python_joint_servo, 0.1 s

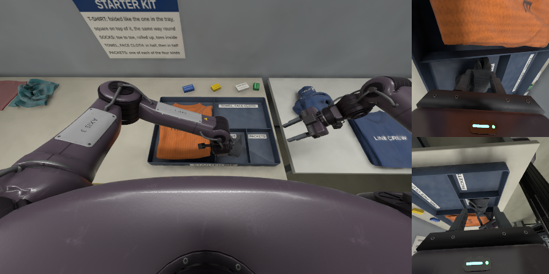R joints 30 79 -38 93 -79 26 7, 404 -361 189, -2 58 -81, -100 -3 0, 60. L joints 74 3 -113 94 -56 -44 83, 409 -91 67, 43 -15 -89, 90 0 44, 42. Torso joints 843. Base. Head 0 63. Camera 119 -4 714, 45 0 -89, 0 -100 0
right.servo_j([0.524, 1.387, -0.662, 1.617, -1.372, 0.451, 0.123])
right.gripper.move(0.060)
left.servo_j([1.291, 0.048, -1.969, 1.645, -0.979, -0.760, 1.451])
left.gripper.move(0.042)
torso.move(0.843)
base.move(0.000, 0.000, 0.000)
head.move(-0.001, 1.100)

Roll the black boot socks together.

right.servo_j([0.525, 1.387, -0.662, 1.618, -1.373, 0.451, 0.124])
left.servo_j([1.359, 0.128, -1.914, 1.788, -1.067, -0.700, 1.524])
left.gripper.move(0.050)
head.move(0.001, 1.099)
